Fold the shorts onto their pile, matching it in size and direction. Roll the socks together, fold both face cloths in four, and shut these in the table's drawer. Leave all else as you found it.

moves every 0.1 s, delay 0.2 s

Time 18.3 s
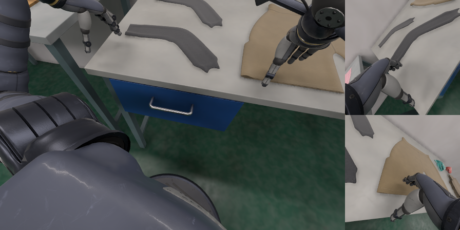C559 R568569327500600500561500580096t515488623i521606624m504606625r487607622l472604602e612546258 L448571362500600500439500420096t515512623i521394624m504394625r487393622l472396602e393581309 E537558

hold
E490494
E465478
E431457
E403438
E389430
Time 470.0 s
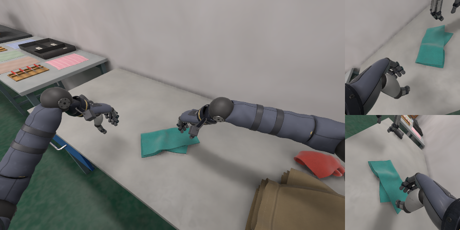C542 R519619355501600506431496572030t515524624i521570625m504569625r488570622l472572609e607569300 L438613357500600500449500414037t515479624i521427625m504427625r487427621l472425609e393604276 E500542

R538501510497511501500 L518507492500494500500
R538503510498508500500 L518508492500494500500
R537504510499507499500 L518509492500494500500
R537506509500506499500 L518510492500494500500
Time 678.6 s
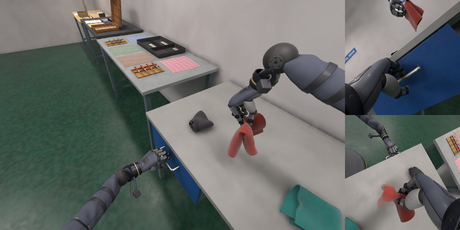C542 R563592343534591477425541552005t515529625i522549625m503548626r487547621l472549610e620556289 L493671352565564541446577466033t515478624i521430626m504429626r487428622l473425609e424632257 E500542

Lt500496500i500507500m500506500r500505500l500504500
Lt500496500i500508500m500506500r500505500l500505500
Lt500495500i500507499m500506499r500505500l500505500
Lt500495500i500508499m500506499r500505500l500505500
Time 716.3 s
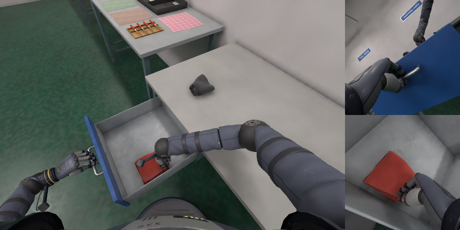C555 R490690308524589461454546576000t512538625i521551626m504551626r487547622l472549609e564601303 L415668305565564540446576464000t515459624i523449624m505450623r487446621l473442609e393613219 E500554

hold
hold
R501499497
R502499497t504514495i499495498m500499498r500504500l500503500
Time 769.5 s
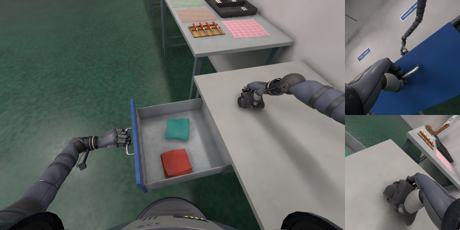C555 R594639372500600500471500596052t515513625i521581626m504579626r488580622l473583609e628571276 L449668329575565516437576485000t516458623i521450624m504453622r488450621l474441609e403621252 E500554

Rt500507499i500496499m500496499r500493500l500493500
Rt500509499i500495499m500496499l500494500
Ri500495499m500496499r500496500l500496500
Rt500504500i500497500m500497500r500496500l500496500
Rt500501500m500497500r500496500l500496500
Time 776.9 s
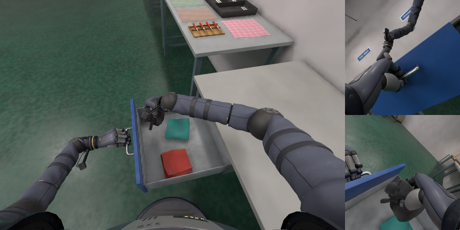C555 R476654361490599502438492578020t516527625i521563626m504561625r488557622l472558609e569593308 L449668329575565516437576485000t516458623i520450624m504453622r488450621l474441609e403621252 E500554

R499531497t499504499r500498500
R500524497 Lr500503499
R501516498i500498499l500499500
R501507499
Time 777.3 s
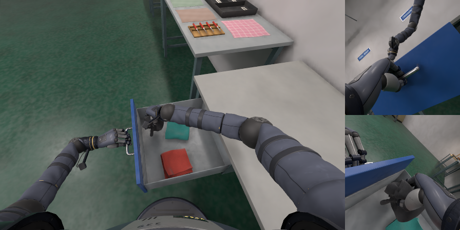C555 R475669360490599502438492578019t516527625i521562626m504560626r487556622l472557609e564600304 L449668329575565516437576485000t516458623i520450624m504453622r489450621l474441609e403621252 E500554

R501501499 Lr501504498
hold
hold
R500499499 Lr500503498
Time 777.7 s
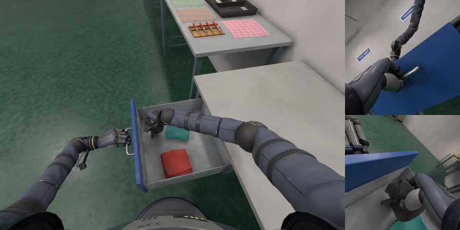C555 R475674359490599503438491578018t516528625i521562625m504560626r487555622l472556609e562602303 L449668329575565516437576485000t516458623i520450624m504453622r488450621l474441609e403621252 E500554

hold
hold
Ll501502499
hold
R501499499500499500500
Ll500501500
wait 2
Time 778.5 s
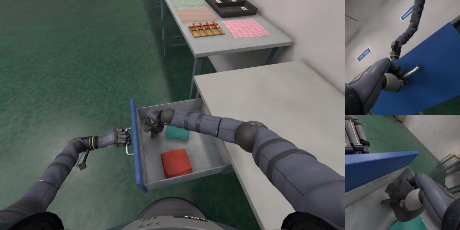C555 R475674359490599502438492578018t516528625i521562625m504560626r487555622l472556609e562602303 L449668329575565516437576485000t516458623i520450624m504453622r488450620l474441609e403621252 E500554

hold
hold
hold
hold
hold
hold
hold
hold
hold
hold
hold
Ll501501500
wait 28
Ll500501499
hold
hold
hold
Ll501500500
hold
Lr500502499
Ll499500500
hold
Lr501503499
Ll501501500
hold
hold
hold
hold
hold
hold
R499495503503500503500
R498492507506500506500
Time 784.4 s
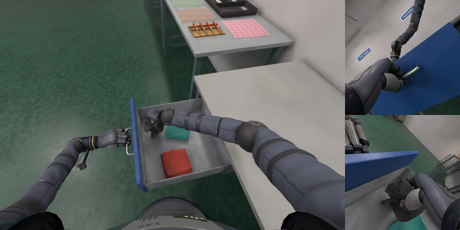C555 R475674359490599502438492578018t516528625i521562625m504560626r487555622l472556609e562601303 L449668329575565516437576485000t516458623i520450624m504453622r489450621l474440609e403621252 E500554

R499493511508500507500
R498494514509500507500
R498498513508500506500
R497502510507500506500
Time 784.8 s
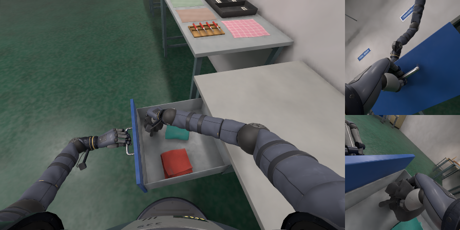C555 R474672363483598510439481577018t516528625i521562625m504560626r487555622l472556609e564603301 L449668329575565516437576485000t516458623i520450624m504453622r489450621l474440609e403621252 E500554

R499505506505500504500
R501508500503500502500
R502507495
R502507489
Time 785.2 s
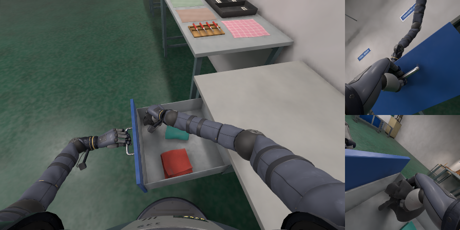C555 R473673368475595519441469574018t516528625i521562625m504560626r487555622l472556609e562607298 L449668329575565516437576485000t516458623i520450624m504453622r489450621l474440609e403621252 E500554

R503505487500500500500
R504505485499500499500
R504504484498500498500
R504505484497500497500e507499500
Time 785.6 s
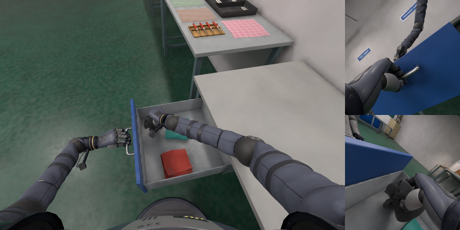C555 R473676365474594520441468574018t516528625i521562625m504560626r487555622l472556609e563611294 L449668329575565516437576485000t516458623i520450624m504453622r489450621l474440609e403621252 E500554

R503506485496500497500e504497503
R503507488495500496500e502497503
R502504492
hold
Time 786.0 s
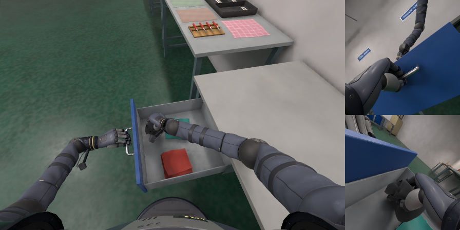C555 R475679358478596516440474575018t516528625i521562625m504560626r487555622l472556609e566612293 L449668329575565516437576485000t516458623i520450624m504453622r489450621l474440609e403621252 E500554

hold
hold
R500499499
R500500497499500500500
R500501495498500499500
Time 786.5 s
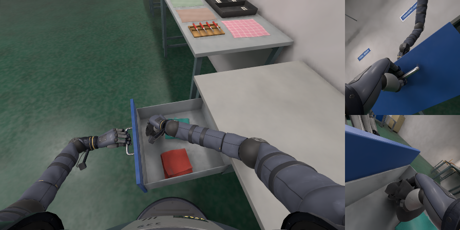C555 R476680356480597513439477576018t516528625i521562625m504560626r487555622l472556609e566611294 L449668329575565516437576485000t516458623i520450624m504453622r489450621l474440609e403621252 E500554

R501501495498500499500
R501502494
R501502494498500500500
R500501494498500499500
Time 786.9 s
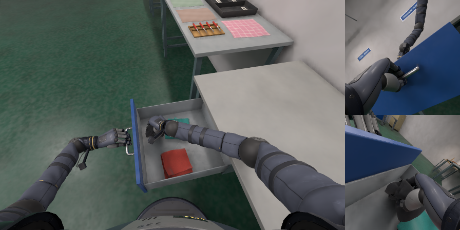C555 R476681354481598511439480577018t516528625i521562625m504560626r487555622l472556609e566611294 L449668329575565516437576485000t516458623i520450624m504453622r489450621l474440609e403621252 E500554

R500501495498500499500 Lt512463478
R500502495
R501502495499499499500
R501502494498499499500
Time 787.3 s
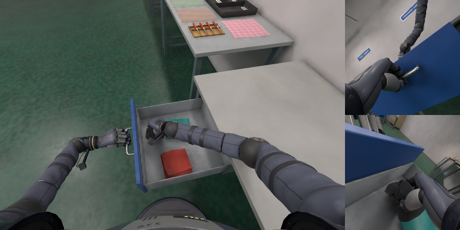C555 R476682352482598508439483577018t516528625i521562625m504560626r487555622l472556609e566611294 L449668329575565516437576485000t516458623i520450624m504453622r489450621l474440609e403621252 E500554

R501502495499500499500
R501502495499500499500
R500502495499500499500
R500502495499500499500
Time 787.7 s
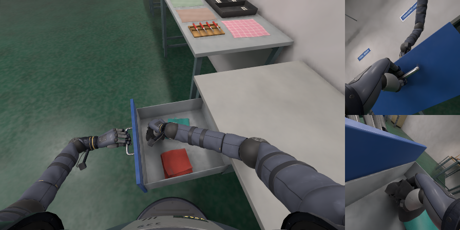C555 R476684350484599506438486577018t516528625i521562625m504560626r487555622l472556609e566611294 L449668329575565516437576485000t516458623i520450624m504453622r489450621l474440609e403621252 E500554

R500503494498500499500
R501503495498500498500
R501502496498500498500
R500502496498500499500
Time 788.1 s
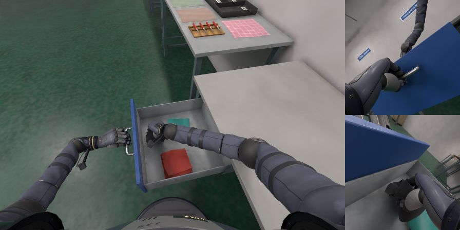C555 R476685348486599503438489578018t516528625i521562625m504560626r487555622l472556609e566611294 L449668329575565516437576485000t516458623i520450624m504453622r489450621l474440609e403621252 E500554

R501503496498500499500
R501503495498500498500
R501502495498500498500
R500502496499500498500
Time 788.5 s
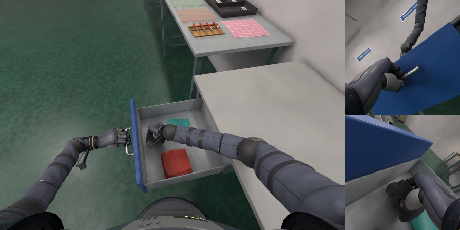C555 R476687346488599500438493578018t515528625i521562625m504560626r487555622l472556609e565611294 L449668329575565516437576485000t516458623i520450624m504453622r489450621l474440609e403621252 E500554

R501503496499500498500
R501504496498500499500
R501504496498500499500
R500503496498500498500
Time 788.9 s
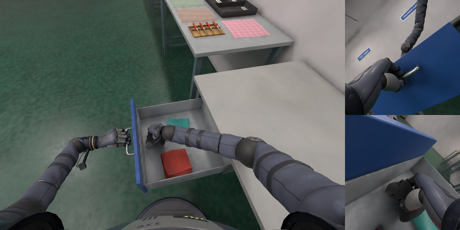C555 R477689345491600497438497578018t515528625i521562625m504560626r487555622l472556609e564611294 L449668329575565516437576485000t516458623i520450624m504453622r489450621l474440609e403621252 E500554

R500503496498500498500
R501503497498500498500
R501504497498500498500 Lr500503498
R501503498498500499500
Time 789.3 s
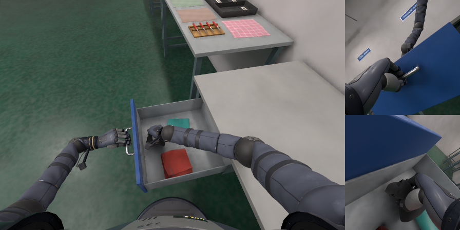C555 R477691343494600494438501578018t515528625i521562625m504560626r487555622l472556609e562611294 L449668329575565516437576485000t516458623i520450624m504453622r489450621l474440609e403621252 E500554

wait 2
R500499499
hold
Ll499500500
Rt500502500i500499500r500501500l500501500
Rt499492502i501511503m500511502r499513502l498512502
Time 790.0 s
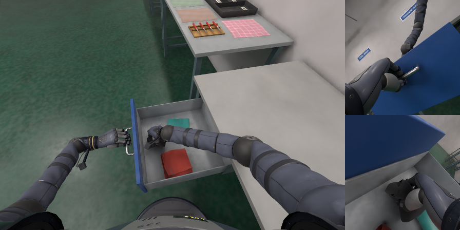C555 R477692343495600492438504578018t515528625i521562625m504560626r487555622l472556609e561610295 L449668329575565516437576485000t516458623i520450624m504453622r489450620l474440609e403621252 E500554

R500499499500500499500t499474502i501529503m500531502r499534503l497531500 Ll501501500
Rt500466499i500536499m500536500r500539501l499539495
R500499499t500473497i500528496r501533497l500527495
R501499499m500516497r501518496l502516494
R501498499i500508498l502507497
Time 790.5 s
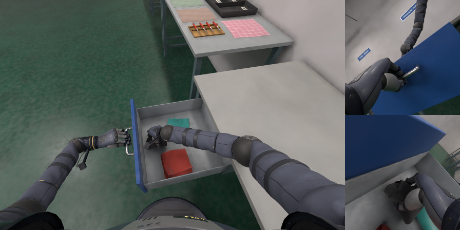C555 R477692342496600491438504578069t515505627i522589628m504587628r486586626l469585610e560610295 L449668329575565516437576485000t516458623i520450624m504453622r489450620l474440609e403621252 E500554

Rl502504498
R500498499
R500497499
R500496499e502497502
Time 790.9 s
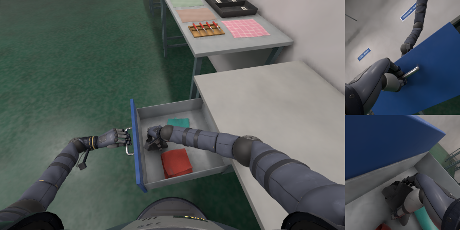C555 R477691342496600491438504578096t515491624i521602626m504603625r487604622l472601604e561610295 L449668329575565516437576485000t516458623i520450624m504453622r489450620l474440609e403621252 E500554

R500494499e503496503
R500491499e504497503
R501487499e506496503
R501483500e507495504
